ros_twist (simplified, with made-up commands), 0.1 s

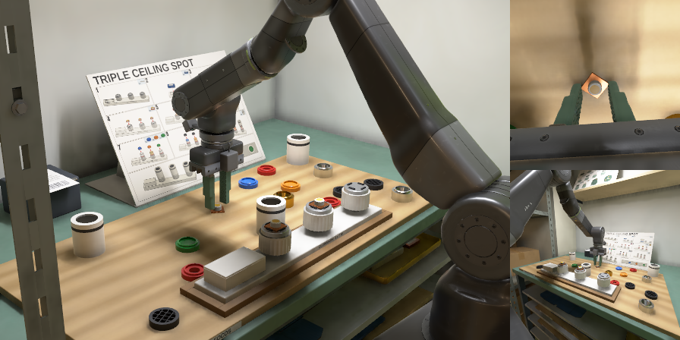R 648 16 38, 0 0 -100, 9 -100 0, 32. Base. Camera -293 792 574, 68 -64 -36, -68 -73 1

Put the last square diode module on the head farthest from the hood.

twist: {linear: {x: 0.001, y: 0.001, z: -0.015}, angular: {x: 0.00, y: 0.00, z: 0.00}}
gripper: {position: 0.032}
cmd_vel: {linear: {x: 0.000, y: 0.000}, angular: {z: 0.00}}
